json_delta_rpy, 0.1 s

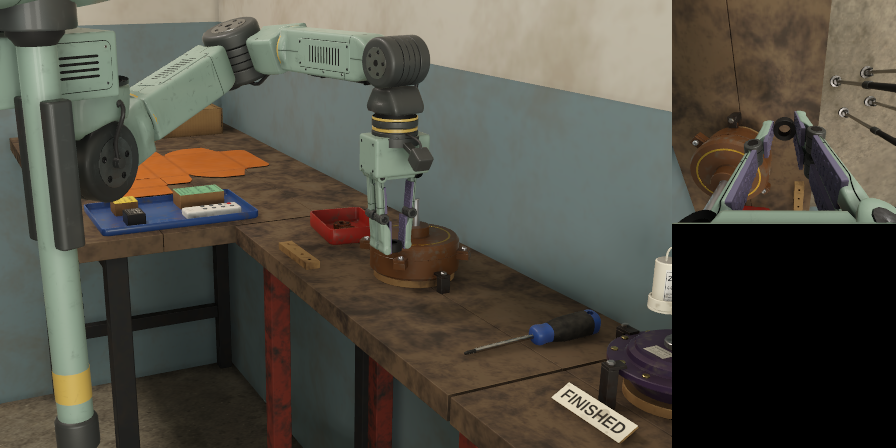R 534 -289 905, 0 0 -100, -93 36 0, 25. Base. Camera -400 -1068 1282, 69 66 -28, 69 -72 0

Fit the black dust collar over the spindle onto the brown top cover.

{"arm": {"position": {"x": 13.3, "y": 6.6, "z": 14.0}, "grip": 0.00}}
